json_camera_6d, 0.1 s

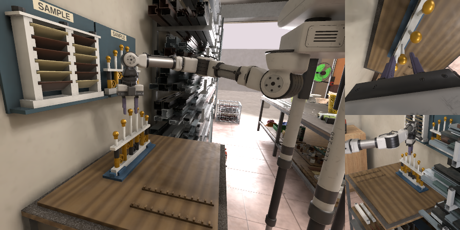R -192 -17 790, -4 97 24, 91 -6 41, 38. Base. Camera 447, 4 -97 -24
{"arm": {"position": [-0.192, -0.017, 0.790], "rotation": [-0.410, -0.232, 0.882, 0.911, -0.063, 0.407], "gripper": 0.038}, "base": [0.000, 0.000, 0.000]}

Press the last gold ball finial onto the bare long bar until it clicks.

{"arm": {"position": [-0.192, -0.025, 0.789], "rotation": [-0.410, -0.231, 0.882, 0.911, -0.062, 0.407], "gripper": 0.038}, "base": [0.000, 0.000, 0.000]}
